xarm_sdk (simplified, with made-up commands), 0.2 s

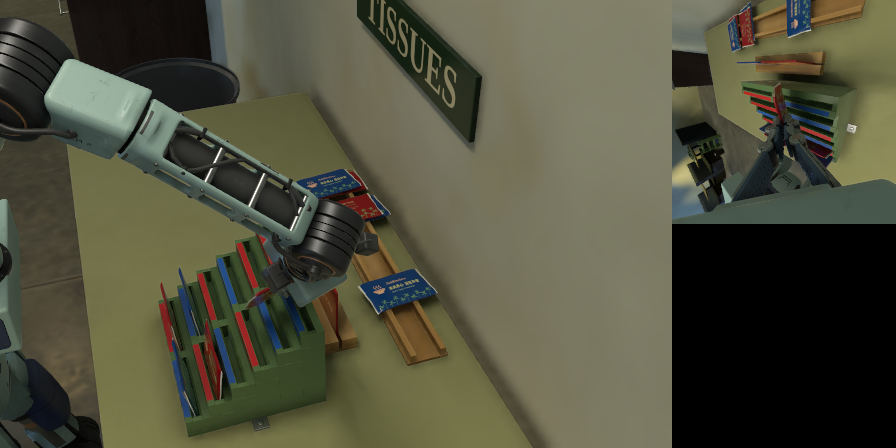R 467 -145 217, -4 65 -76, 29 -72 -63, 3. Base. Camera 274 -968 971, 25 75 -61, 95 -32 -1
arm.set_servo_cartesian([466.6, -145.1, 216.9, -140.6, -9.3, 14.6])
arm.set_gripper_position(17)
base.move(0.0, 0.0, 0.0)

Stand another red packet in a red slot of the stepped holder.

arm.set_servo_cartesian([453.6, -122.3, 218.9, -147.9, -11.9, 21.4])
arm.set_gripper_position(28)
base.move(-0.1, -0.1, 0.0)
